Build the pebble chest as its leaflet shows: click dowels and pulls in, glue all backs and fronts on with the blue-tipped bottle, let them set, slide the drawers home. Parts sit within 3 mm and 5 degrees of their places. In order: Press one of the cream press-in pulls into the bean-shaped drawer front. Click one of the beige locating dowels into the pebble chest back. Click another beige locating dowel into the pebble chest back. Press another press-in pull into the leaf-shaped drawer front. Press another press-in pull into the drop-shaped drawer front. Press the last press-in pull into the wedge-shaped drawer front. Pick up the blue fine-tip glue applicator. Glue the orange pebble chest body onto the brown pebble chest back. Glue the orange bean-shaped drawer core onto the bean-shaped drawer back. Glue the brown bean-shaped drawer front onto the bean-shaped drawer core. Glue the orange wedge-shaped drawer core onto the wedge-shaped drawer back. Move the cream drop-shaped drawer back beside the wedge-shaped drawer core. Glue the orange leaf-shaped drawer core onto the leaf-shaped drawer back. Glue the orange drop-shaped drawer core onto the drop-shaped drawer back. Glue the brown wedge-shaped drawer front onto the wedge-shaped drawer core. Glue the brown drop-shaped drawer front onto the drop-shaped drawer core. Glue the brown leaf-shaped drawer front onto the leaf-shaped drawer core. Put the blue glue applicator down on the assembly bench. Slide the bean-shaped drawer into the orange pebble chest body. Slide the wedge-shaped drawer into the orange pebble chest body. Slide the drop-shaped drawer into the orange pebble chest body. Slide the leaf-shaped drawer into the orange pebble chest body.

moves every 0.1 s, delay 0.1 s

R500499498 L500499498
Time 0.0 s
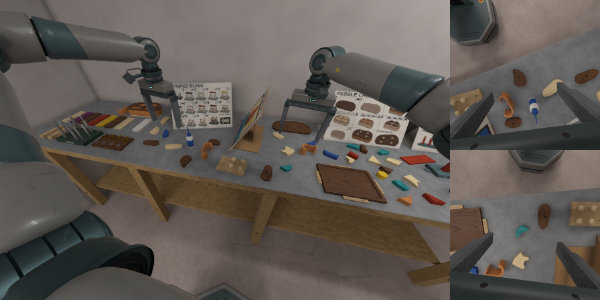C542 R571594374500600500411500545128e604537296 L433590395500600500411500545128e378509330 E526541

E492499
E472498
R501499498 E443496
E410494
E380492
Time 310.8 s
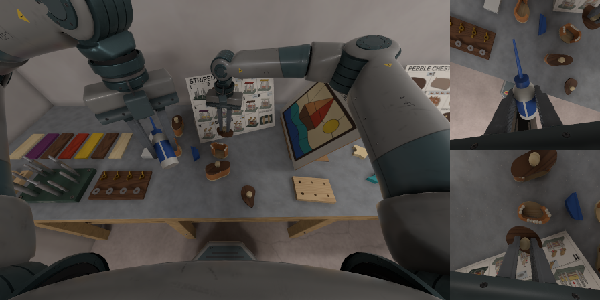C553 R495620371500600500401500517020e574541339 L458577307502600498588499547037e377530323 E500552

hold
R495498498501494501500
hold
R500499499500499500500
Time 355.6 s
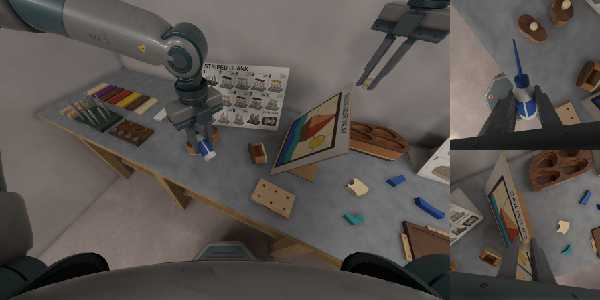C552 R594563356502600500557499418020e639513286 L478596325500600500579500561037e396506324 E500552

R414519495500503502500e469488535
R420534495500503502500e470496536
R426546495e471502537
R434558496499502501500e472509538
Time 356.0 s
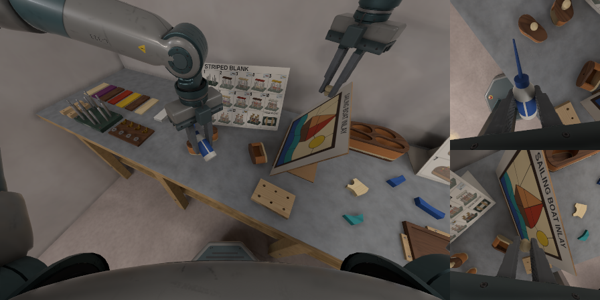C552 R572569355501600500554500416020e633510294 L479596325500600500579500561037e397507324 E500552

R441565496500502501500e473515538
R446570496500502501500e472520538
R449572496500502501500e472524538
R451572496e469527539
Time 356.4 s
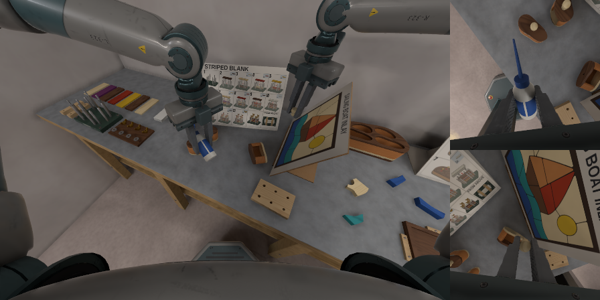C553 R554589354501600500552499415020e624513305 L479596325500600500579500561037e397506324 E500552

R453570497500501502500e467528538
R458563497500501501500
R464554497
R473540497501501501500
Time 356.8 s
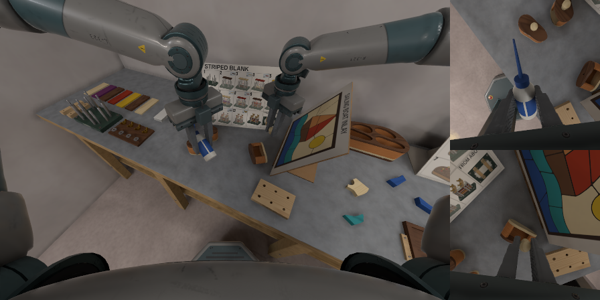C553 R538613354501600499551499414020e612523319 L479596325500600500579500561037e397506324 E500552

R481528497
R490515498
hold
hold
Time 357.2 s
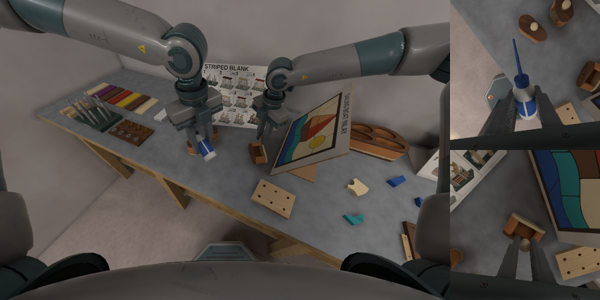C553 R534620353500600500550500414020e609526322 L479596325500600500579500561037e397506324 E500552

R499500499
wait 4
R501499499
hold
hold
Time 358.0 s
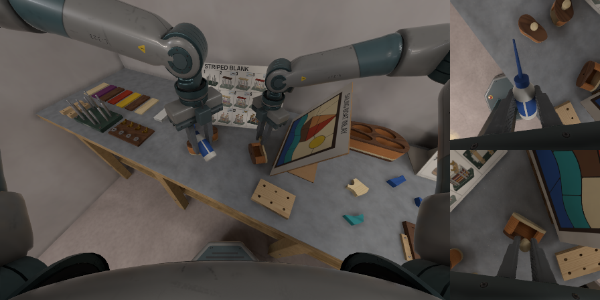C553 R534620353500600500550500414020e609526323 L479596325500600500579500561037e397506324 E500552

hold
hold
R505502488
R512504477
R520507463
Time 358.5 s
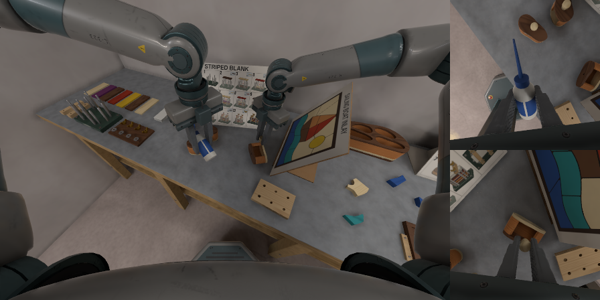C553 R534620353500600500550500414020e609527322 L479596325500600500579500561037e397506324 E500552

R525509455
R526511453e528505481
R523513458e523506484
R515516470
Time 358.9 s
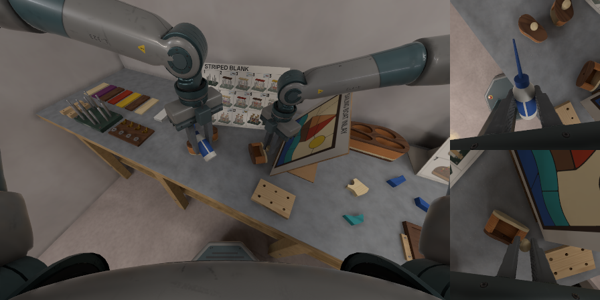C552 R541623341500600501550501414020e618528317 L479596325500600500579500561037e396506324 E500552

R508520482
R503521492
R501519497499500500500
R500516498
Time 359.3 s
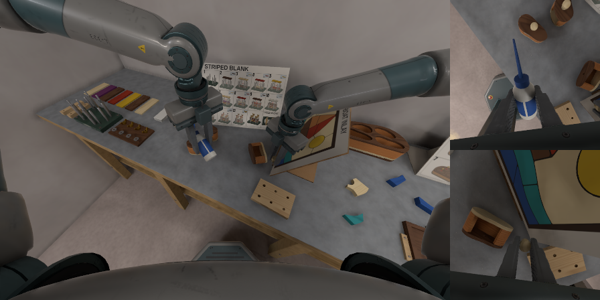C552 R545629334500600500550500414020e621531315 L479596325500600500579500561037e396507324 E500552

R500514499
R499509499
hold
R499497499
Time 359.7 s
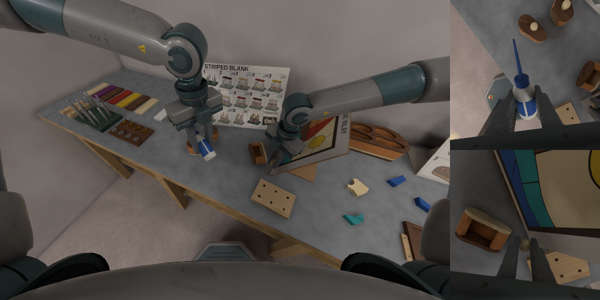C552 R545634333500600499550499414020e621534316 L479596325500600500579500561037e397506324 E500552

R499492499
R500491499
hold
hold
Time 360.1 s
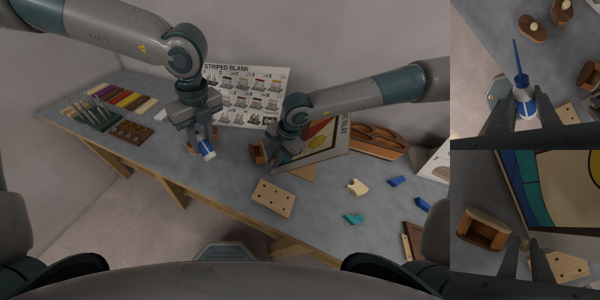C553 R545633333500600500550500414020e621534316 L479596325500600500579500561037e397506324 E500552

hold
hold
R499503499
R499506499
R499509499
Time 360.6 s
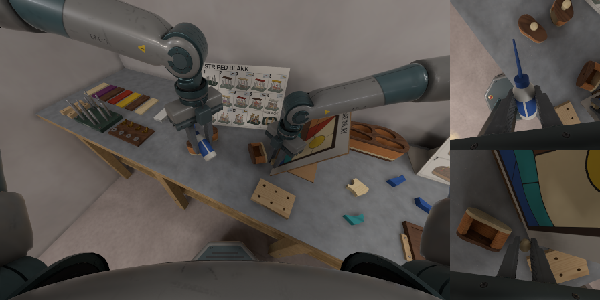C552 R545633333500600499550499414020e621534316 L479596325500600500579500561037e397506324 E500552

R499509499
hold
hold
R500496499e499497500
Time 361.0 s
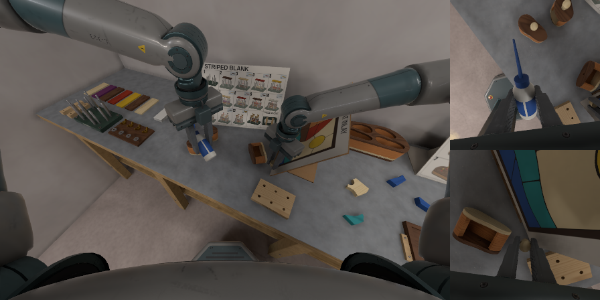C553 R545636333500600499550499414020e621535316 L479596325500600500579500561037e397506324 E500552

R500491499e499493499
R500489499
R499490499
R499493499
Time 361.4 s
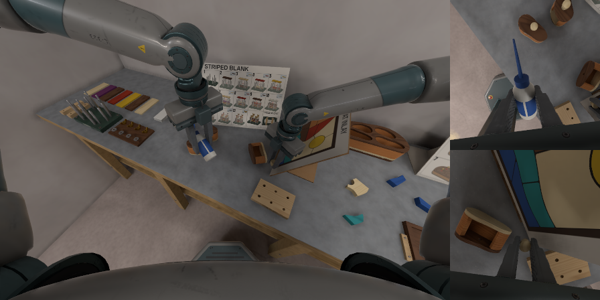C552 R545633333500600500550500414020e621533316 L479596325500600500579500561037e397506324 E500552

hold
hold
hold
R500487499
R500474499
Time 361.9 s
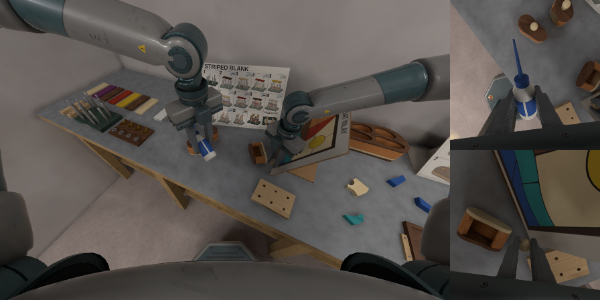C553 R545633333500600499550499414020e621533316 L479596325500600500579500561037e397506324 E500552

R500454500501498500500
R502440502500494500500e504467485
R505428507500484500500e506463481
R509422513500472500500e507465479
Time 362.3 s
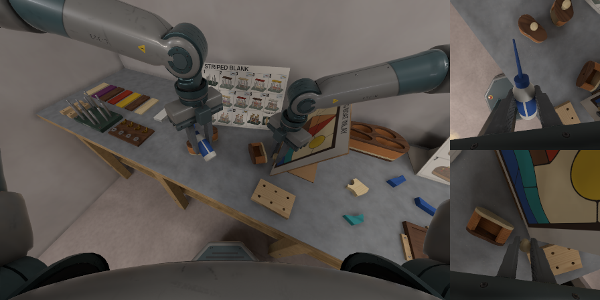C553 R545621334500600500552500415020e623527312 L479596325500600500579500561037e396506324 E500552

R512419518500462500500e506471480
R514418521500457499500e506475482
R515419523500455499500e503478485
R515422522500455499500e499480489
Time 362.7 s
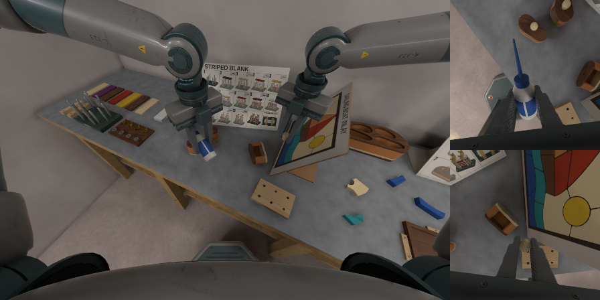C552 R549597339500600500578500437020e626516305 L479596325500600500579500561037e397507324 E500552

R513430520500460500500e497483493
R510440516500466500500
R508455512500474500500
R505469508500481499500
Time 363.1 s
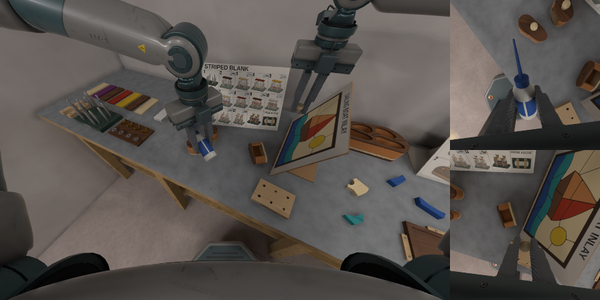C552 R553574346500600500598500478020e626510302 L479596325500600500579500561037e397506324 E500552

R503482505
hold
hold
hold
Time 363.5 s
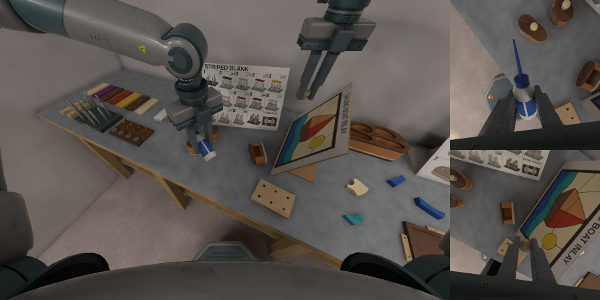C553 R555566348500600500600500494020e625508302 L479596325500600500579500561037e397507324 E500552

hold
B500499500
B497494500
B492484500
B486472501
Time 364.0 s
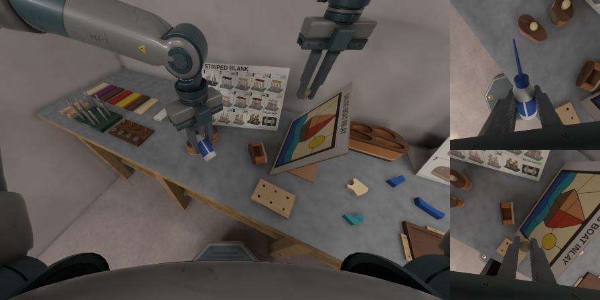C553 R555566348501600500600499494020e625508301 L479596325500600500579500561037e397507324 E500552

B481460501
B477451501
B474444501
B472441501
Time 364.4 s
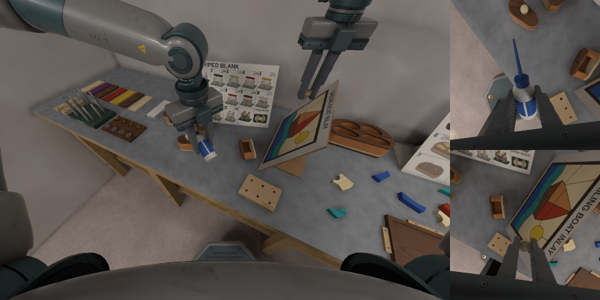C553 R555566348501600500600499494020e626508301 L479596325500600500579500561037e398506324 E500552

B471440501
B472442501
B474445501
B477452500
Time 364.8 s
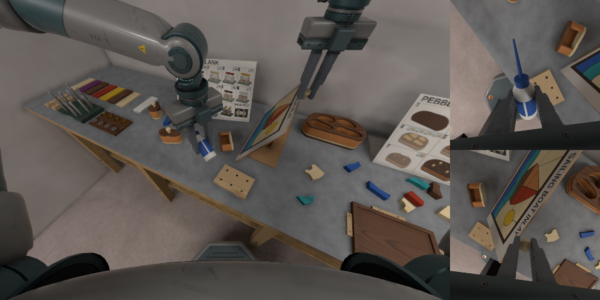C552 R555566348500600500600500494020e624509302 L478596325500600500579500561037e396507324 E500552

B482461500
B487472500
B492484501
hold
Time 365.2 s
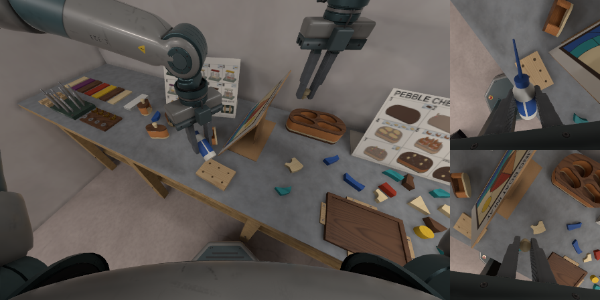C552 R554566349500600500600500494020e623508303 L478596326499600500579500561037e394507325 E500552

hold
hold
hold
hold
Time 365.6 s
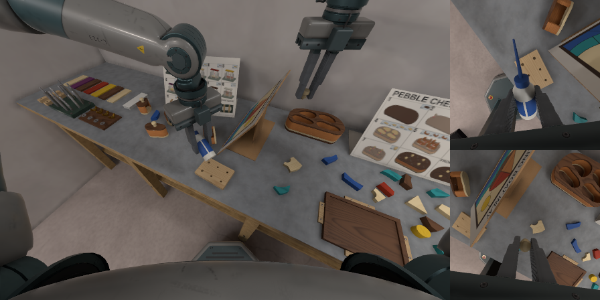C553 R554566349501600500600499494020e625508302 L478596325500600500579500561037e397507324 E500552

hold
hold
hold
hold
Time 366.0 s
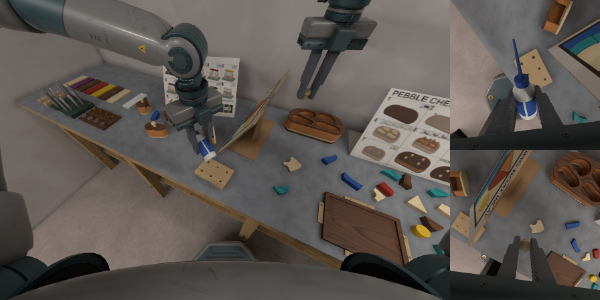C552 R555566349500600500600500494020e624509302 L478596325500600500579500561037e396506324 E500552

L492499506500508500500
L485499515500516500500
L475499527500529500500
L466499537500538500500
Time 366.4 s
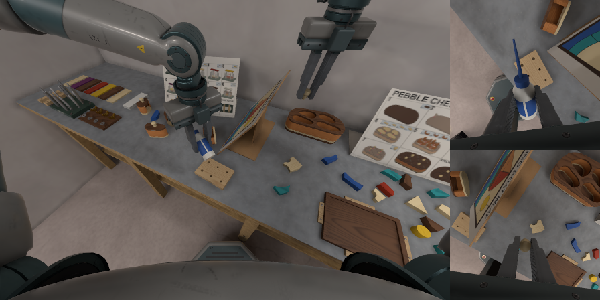C552 R555566349500600500600500494020e625509302 L477596327500600500583500555037e395508324 E500552

L459499544500546500500
L455499548500549500500e465528492
L454499549500551500500e468526491
L454499550501552500500e473524492
